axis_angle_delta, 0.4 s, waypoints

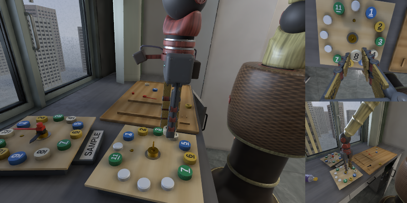R 378 506 129, 0 -1 -100, 36 -93 1, 31. Base. Camera 300 835 334, 34 -86 -39, -92 -38 5

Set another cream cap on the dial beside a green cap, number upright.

position: -2.8 8.6 -1.4; rotation: 0.06 0.04 1.00 8.0; gripper: 2.8
base: 0.0 0.0 0.0
